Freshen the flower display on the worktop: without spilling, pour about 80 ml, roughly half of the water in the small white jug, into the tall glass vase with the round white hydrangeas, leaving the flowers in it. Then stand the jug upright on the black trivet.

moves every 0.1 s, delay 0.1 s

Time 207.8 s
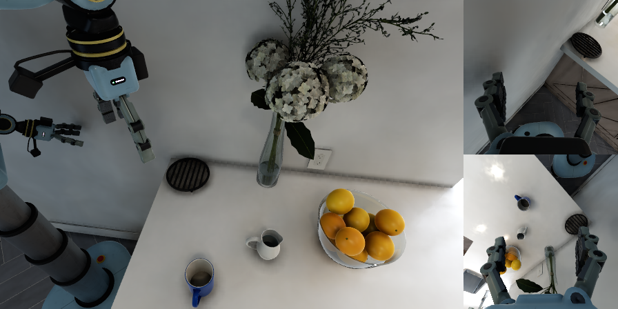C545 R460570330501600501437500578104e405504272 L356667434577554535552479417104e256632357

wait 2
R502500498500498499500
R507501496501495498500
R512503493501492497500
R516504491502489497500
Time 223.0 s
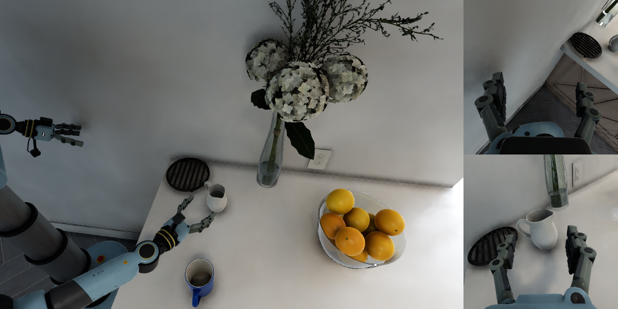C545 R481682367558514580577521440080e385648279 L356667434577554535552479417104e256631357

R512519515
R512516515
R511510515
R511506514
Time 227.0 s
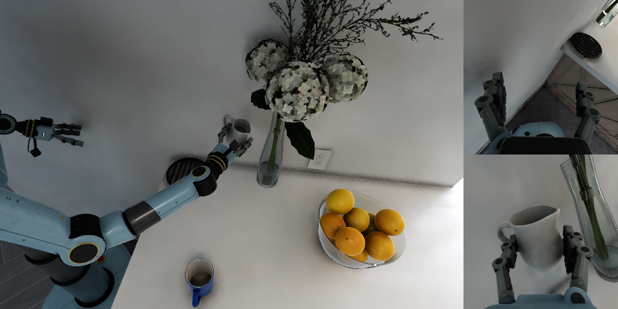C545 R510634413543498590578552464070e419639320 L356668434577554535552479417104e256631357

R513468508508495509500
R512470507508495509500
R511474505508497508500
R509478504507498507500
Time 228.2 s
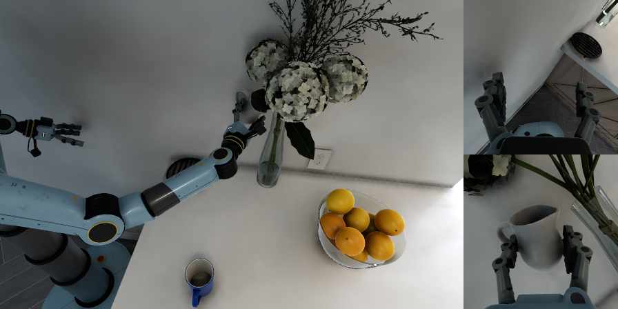C545 R518617417536491593569570480070e428631325 L356668434577554535552479417104e256631357

hold
hold
hold
hold
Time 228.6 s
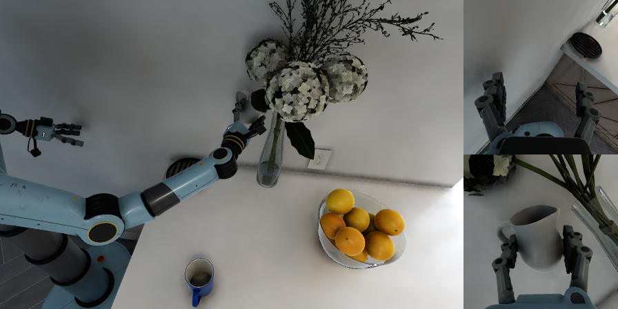C545 R518617417536491593569570480070e428631325 L356668434577554535552479417104e256631357

R499498500
L499502500
R499498500e501505500 L499505500e500506500
Re502509499 L500508500e501510499
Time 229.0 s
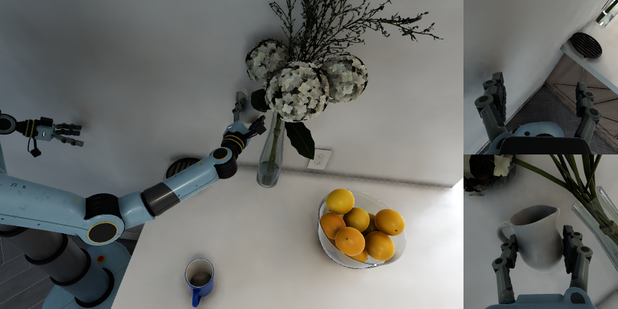C545 R518616417536491593569570480070e428631325 L356668434577554535552479417104e256632357

Re502511499 L500511500e501513499
Re503511499 L500513500e500513500
Re503513500 L499516500e500516500
Re504515500 L499517500e500518499
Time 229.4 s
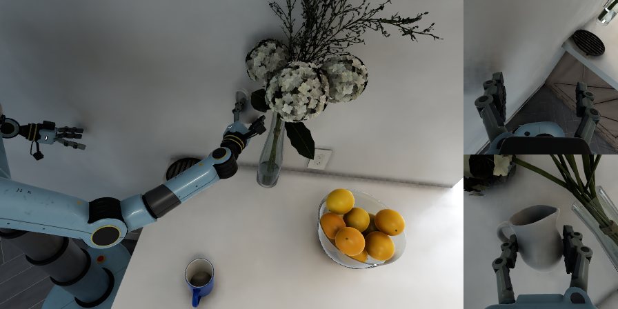C545 R518616417536491593569570480070e429637325 L356674434577554535552479417104e256638357

Re504516500 L499519499e500520499
R500497500e505516500 L499520499e500520499
Re505516501 L499521500e500521500
Re505516501 L500521500e500521500
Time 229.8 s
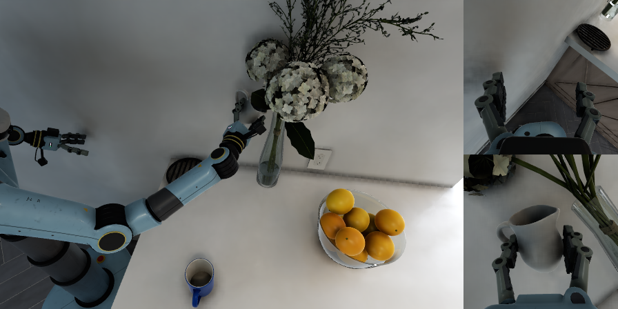C545 R518616417536491593569570480070e431644325 L356682434577554535552479417104e256647357

Re505516501 L500521500e501521500
Re505516501 L500520500e500521500
Re505515501 L499519500e500520500
R499499500e505513502 L499517500e500518500
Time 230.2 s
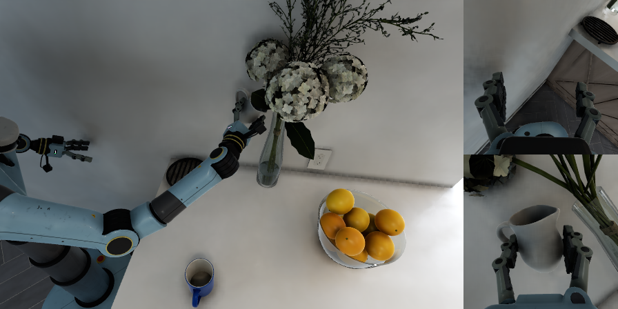C545 R518616417536491593569570480070e433650326 L356691434577554535552479417104e256656357

Re504512501 L499516500e500516500
Re504510501 L500514500e501514500
Re503508501 L500511500e501511500
Re503506501 L499508500e500508500
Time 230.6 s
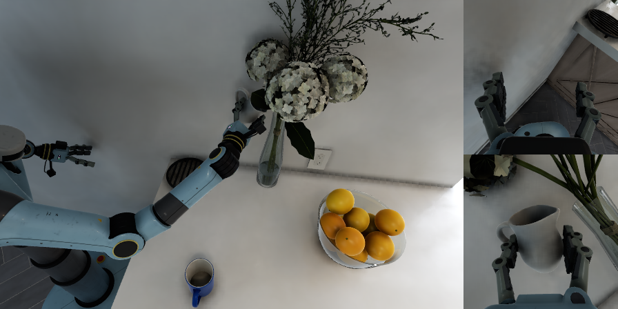C545 R518616417536491593569570480070e435655326 L356698434577554535552479417104e257662357

R500499499 L499506499e500505500
hold
R499499500
hold
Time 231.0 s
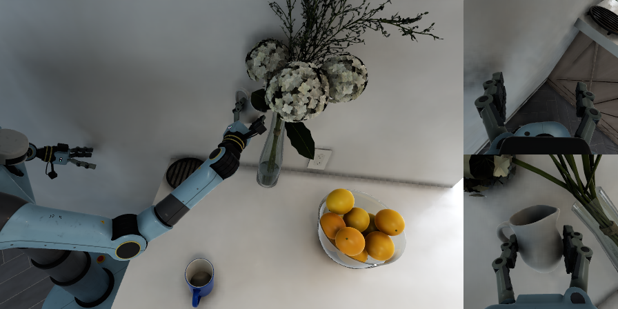C545 R518616417536491593569570480070e435656326 L356700434577554535552479417104e257663356

hold
hold
hold
hold
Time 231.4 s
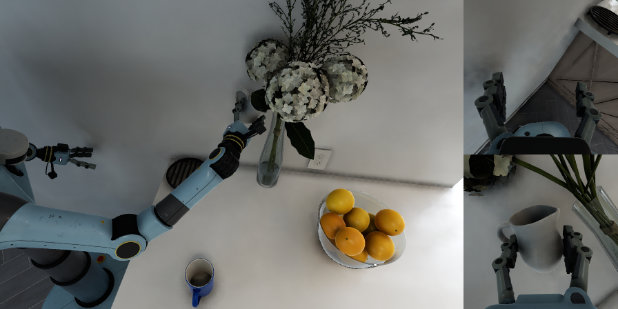C545 R518616417536491593569570480070e435656326 L356700434577554535552479417104e257663356

hold
hold
hold
hold
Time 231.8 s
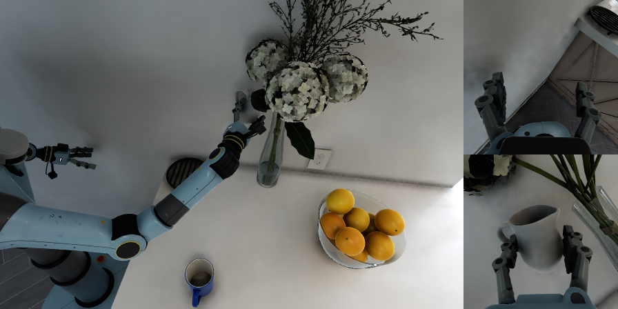C545 R518616417536491593569570480070e435656326 L356700434577554535552479417104e257663356

hold
hold
hold
hold
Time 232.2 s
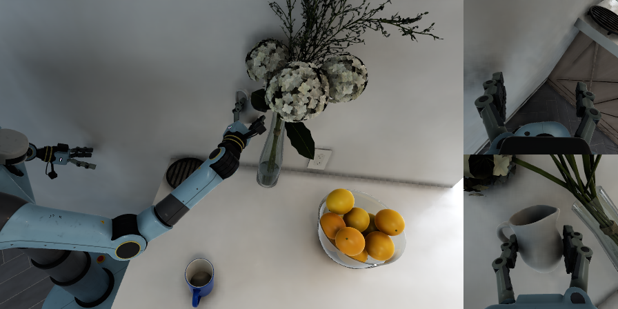C545 R518616417536491593569570480070e435656326 L356700434577554535552479417104e257663356

hold
hold
hold
hold
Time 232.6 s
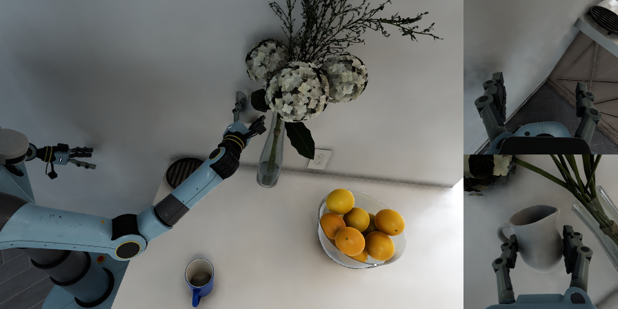C545 R518616417536491593569570480070e435656326 L356700434577554535552479417104e257663356

hold
hold
hold
hold
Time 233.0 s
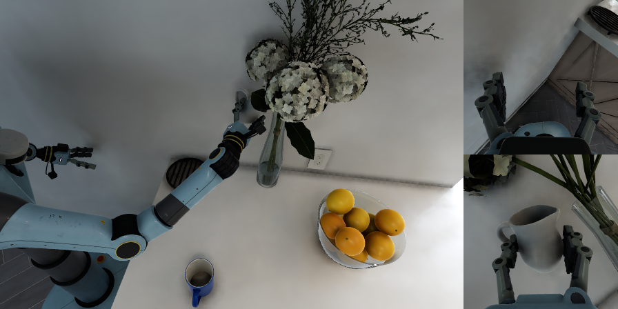C545 R518616417536491593569570480070e435656326 L356700434577554535552479417104e257663356

hold
hold
hold
hold
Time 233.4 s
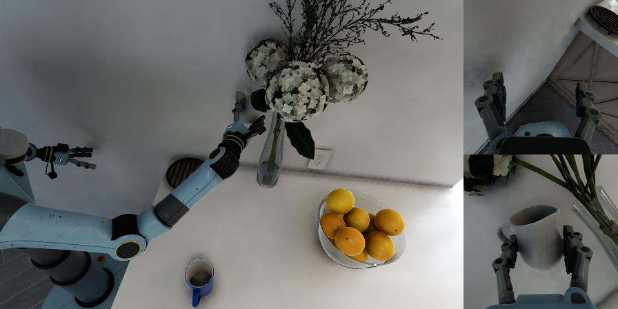C545 R518616417536491593569570480070e435656326 L356700434577554535552479417104e257663356

R501500502501496501500
R502502505502493502500
R503504507503491502500
R503504507503490502500
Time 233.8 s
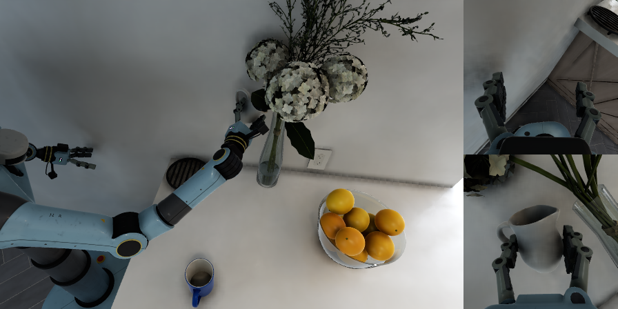C545 R518617419529490595569571486070e437652328 L356700434577554535552479417104e257663356

R503503506502491502500
R502501505502492502500
hold
hold
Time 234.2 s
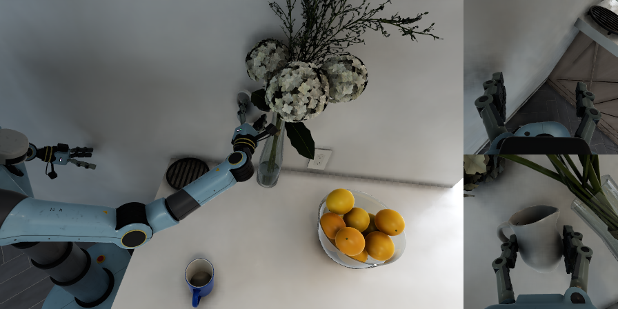C545 R520619421517487598568573498070e440647332 L356700434577554535552479417104e257663356

hold
hold
hold
hold
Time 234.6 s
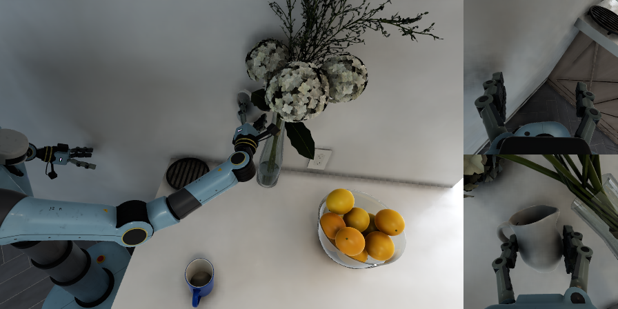C545 R520619421517487598568573498070e440647332 L356700434577554535552479417104e257663356

hold
hold
hold
hold
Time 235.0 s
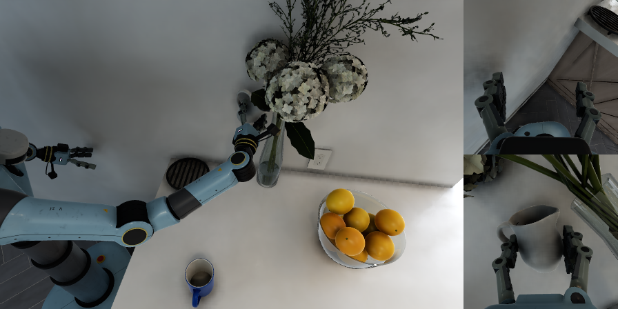C545 R520619421517487598568573498070e440647332 L356700434577554535552479417104e257663356

hold
hold
hold
hold
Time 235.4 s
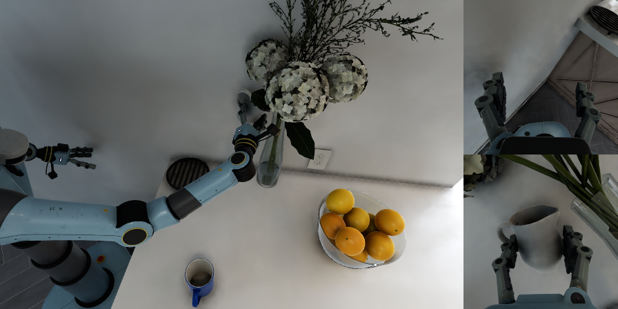C545 R520619421517487598568573498070e440647332 L356700434577554535552479417104e257663356

hold
hold
R499500500502495502500
R500501501504492504500
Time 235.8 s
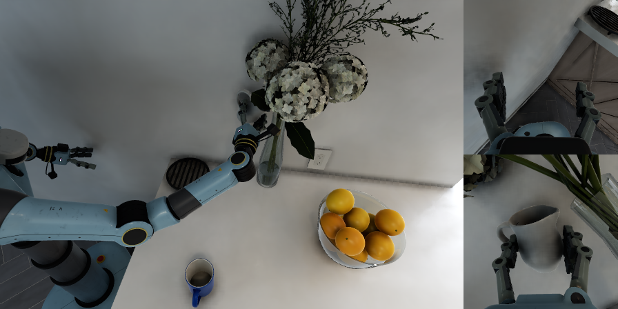C545 R520619421516487598568573498070e441646332 L356700434577554535552479417104e257663356

R502499501505491504500
R503497501504492504500
R505495501503494505500
R506494501502496506500
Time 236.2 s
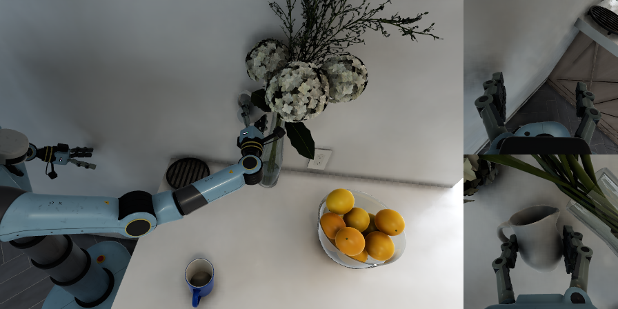C545 R521619422505481598562577512070e445636336 L356700434577554535552479417104e257663356

R507492500503498509500
R507490500503500513500
R505491500503501513500
R502493500502501512500
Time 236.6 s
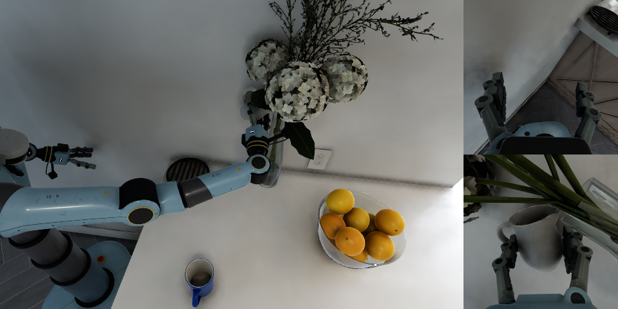C545 R524616422505479598550585516070e446631337 L356700434577554535552479417104e257663356

R501495500501500509500
R500496500501500505500
R500496500501500504500
R499497500501500504500
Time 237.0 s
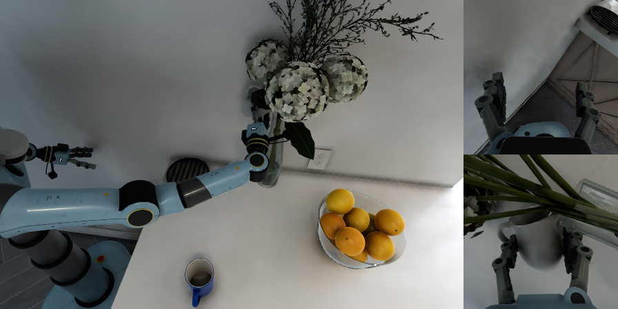C545 R525615422508478597540590517070e446633337 L356700434577554535552479417104e257663356

R499496500501500504500
R499497500501501503500
R499497500501500503500
R499497500501500504500
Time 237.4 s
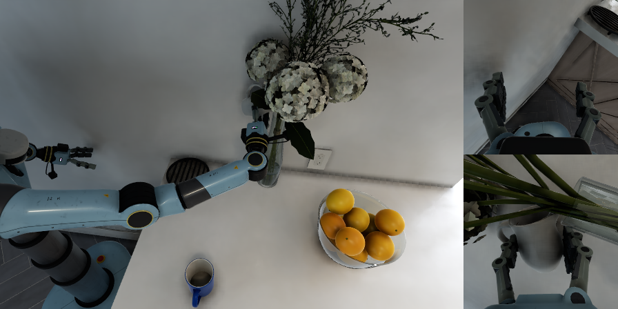C545 R524614422510478597535592518070e445634336 L356700434577554535552479417104e257663356

R500496500501500504500
R500497500500500504500
R500496499500500504500
R500496499501500504500
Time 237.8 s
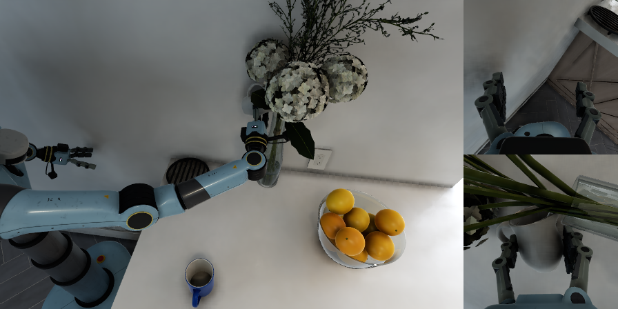C545 R525613422511478597529594518070e445635336 L356700434577554535552479417104e257663356

R500497499501500503500
R499497500501500503500
R499497500502500503500
R499497500502500504500
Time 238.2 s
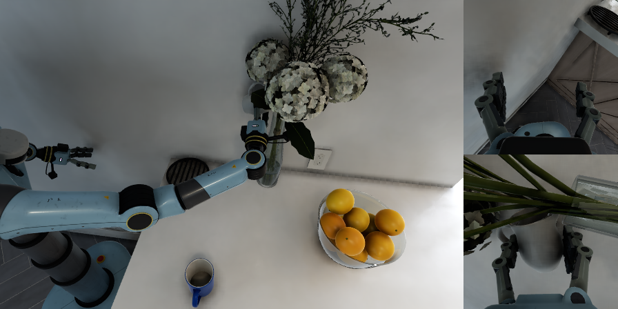C545 R525612422512477597524595519070e445636336 L356700434577554535552479417104e257663356

R500497500501500504500
R500497499501500504500
R500497499502500503500
hold
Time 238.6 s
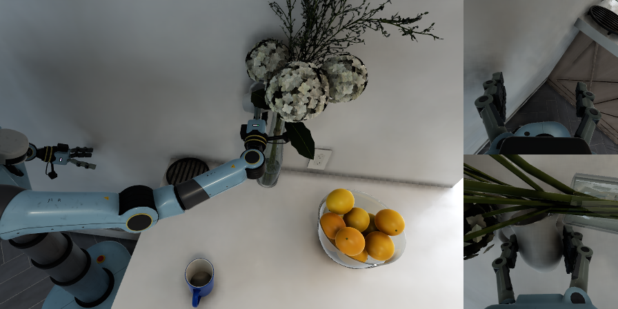C545 R525611422513476596519596521070e444637336 L356700434577554535552479417104e257663356

R499500501499500496500
R498504501496500489500
R497506500496500485500
R497507500498500484500
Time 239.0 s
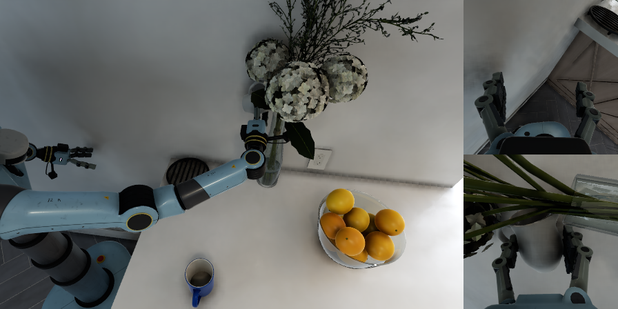C545 R525613422511478597528594518070e445635336 L356700434577554535552479417104e257663356

R498506500498499484500
R497506500498499484500
R495506500498500486500
R493506499498500488500
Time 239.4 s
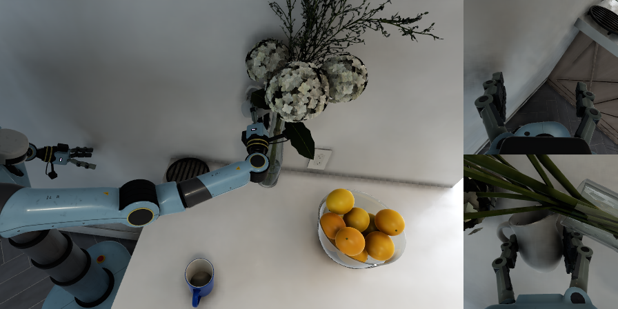C545 R524616422505478597549585517070e446631337 L356700434577554535552479417104e257663356

R490506499497502490500
R489505499496505492500
R489502498496509493500
R490498495496512493500
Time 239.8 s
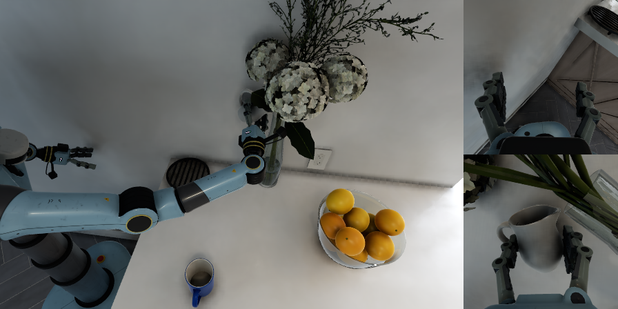C545 R520619422508483598562578509070e442643333 L356700434577554535552479417104e257663356

R492496492495514494500
R495494489495515495500
R496493489495514495500
R497493491495513496500
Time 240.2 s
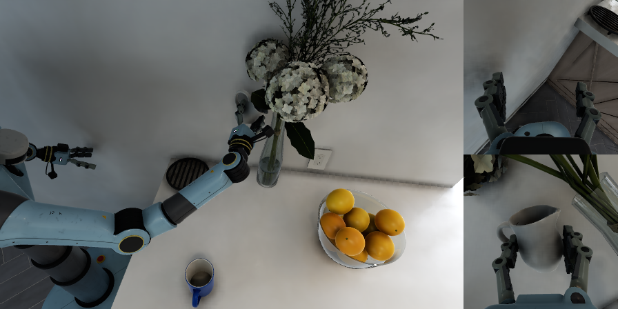C545 R518618418528489596568573488070e436654326 L356700434577554535552479417104e257663357

R498495495497508498500
hold
hold
hold
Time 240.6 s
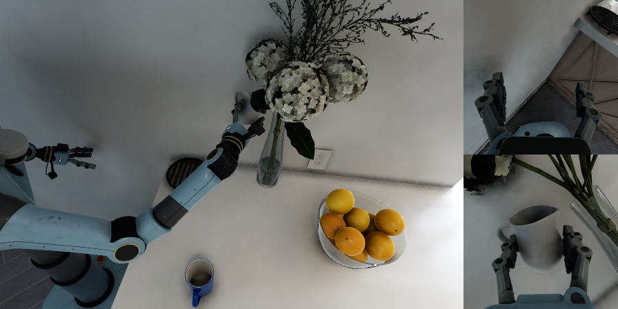C545 R517617416536492593568570479070e435656325 L356700434577554535552479417104e257663356

R499498500
hold
R497500500499501498500
R492504498497501494500
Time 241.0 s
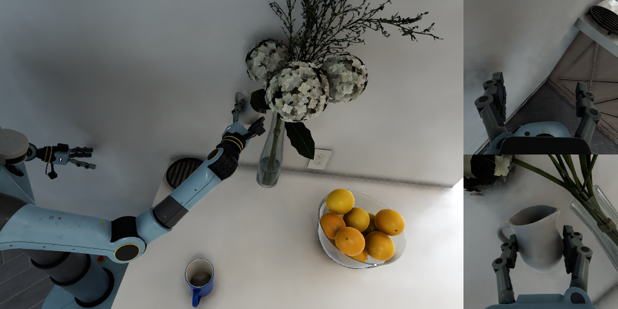C545 R517617416536492593568570479070e435657325 L356700434577554535552479417104e257663356

R486509497494501491500
R481514497491501488500
R476519497490502487500
R471525498490502487500
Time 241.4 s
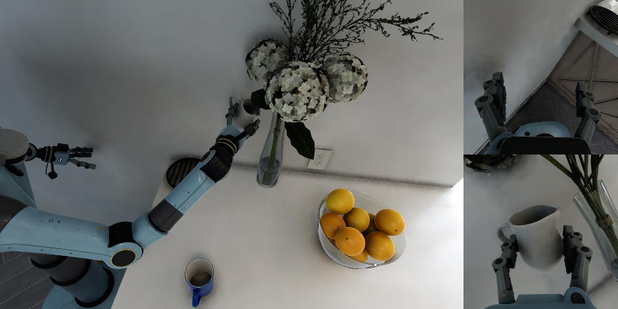C545 R511622415538497592577556470070e430663321 L356700434577554535552479417104e257663356

R466530499490502488500
R463533501491501490500
R463534502493501492500
R463535504494501493500
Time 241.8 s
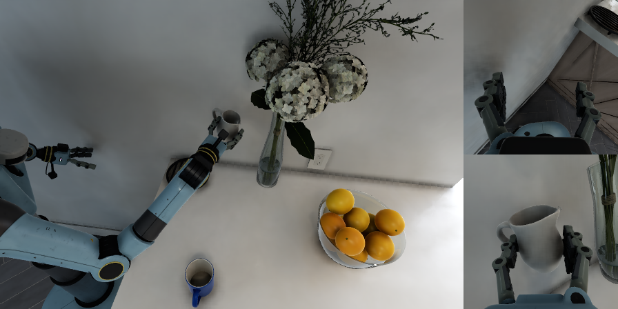C545 R497635414541503591584538461070e417674317 L356700434577554535552479417104e257663356

R464536504494501494500
R464537505495501494500
R465538505495501495500
R467539505496500496500
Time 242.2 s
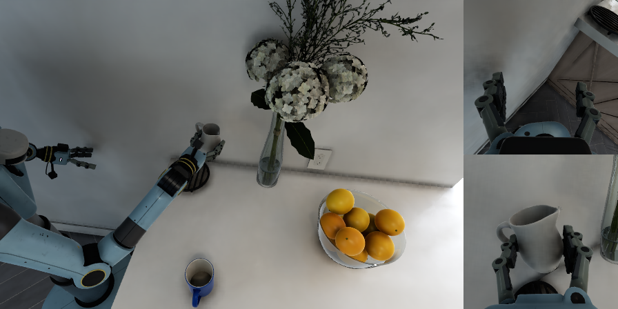C545 R482651416544506590586526456070e399683317 L356700434577554535552479417104e257663356

R468539505497500497500
R470541504498500498500
R473540503499500499500
R478538502499500499500
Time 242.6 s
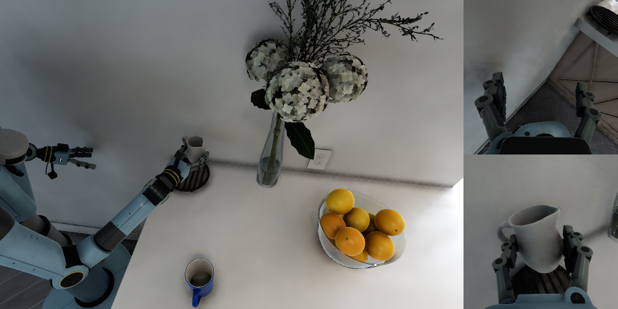C545 R468669418545508589587521454070e382688318 L356700434577554535552479417104e257663356

R483534502
R488529501
R492521501
R496510500
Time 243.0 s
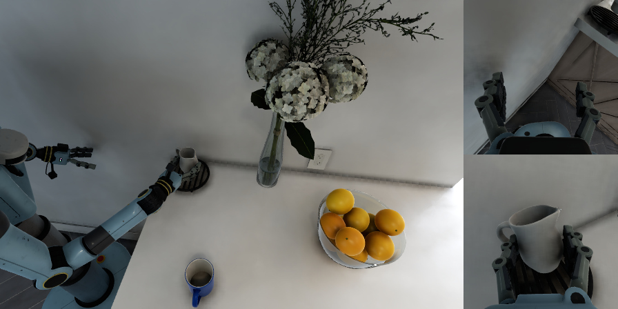C545 R462683418545508589587520454070e374689318 L356700434577554535552479417104e257663356

hold
hold
hold
hold
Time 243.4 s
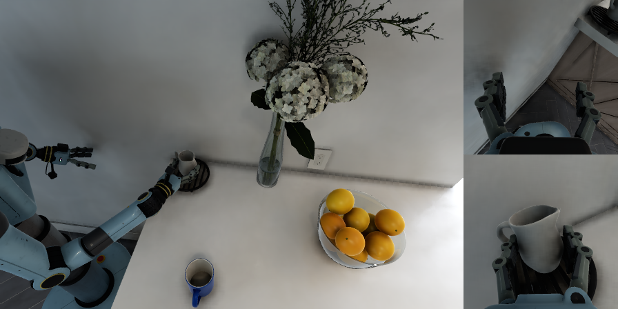C545 R461684418545508589587520454070e373689317 L356700434577554535552479417104e257663356

hold
R500501500
R500503500
R500505500
